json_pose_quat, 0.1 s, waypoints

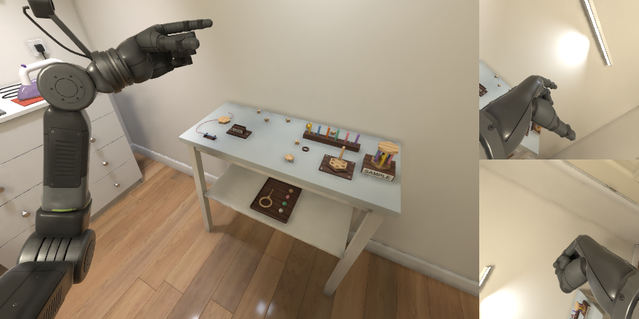R 170 -468 512, 97 10 24, 12 -99 -7, 0, tips 21 44 80, 17 47 124, 6 44 74, -10 40 66, -22 38 60. L 553 135 461, 4 -99 16, -99 -5 -9, 72, tips 15 12 123, 15 -105 124, 6 -43 75, -10 -40 66, -22 -39 60. Base. Head 8 31. Camera 150 11 527, 76 12 -64, 14 -99 -2
{"right": {"position": [0.170, -0.468, 0.512], "rotation": [0.067, -0.617, -0.011, -0.784], "gripper": 0.000, "thumb": [0.021, 0.044, 0.080], "index": [0.017, 0.047, 0.124], "middle": [0.006, 0.044, 0.074], "ring": [-0.010, 0.040, 0.066], "little": [-0.022, 0.038, 0.060]}, "left": {"position": [0.553, 0.135, 0.461], "rotation": [0.503, 0.445, -0.469, 0.573], "gripper": 0.072, "thumb": [0.015, 0.012, 0.123], "index": [0.015, -0.105, 0.124], "middle": [0.006, -0.043, 0.075], "ring": [-0.010, -0.040, 0.066], "little": [-0.022, -0.039, 0.060]}, "base": [0.000, 0.000, 0.000], "head": [0.138, 0.550]}

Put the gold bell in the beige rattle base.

{"right": {"rotation": [0.066, -0.617, -0.011, -0.784], "thumb": [0.021, 0.044, 0.081], "index": [0.018, 0.047, 0.124], "middle": [0.006, 0.044, 0.075]}, "left": {"position": [0.553, 0.135, 0.460], "rotation": [0.503, 0.447, -0.468, 0.573], "index": [0.015, -0.106, 0.124], "middle": [0.006, -0.044, 0.075], "little": [-0.021, -0.038, 0.060]}, "base": [0.072, 0.013, -0.082], "head": [0.127, 0.538]}
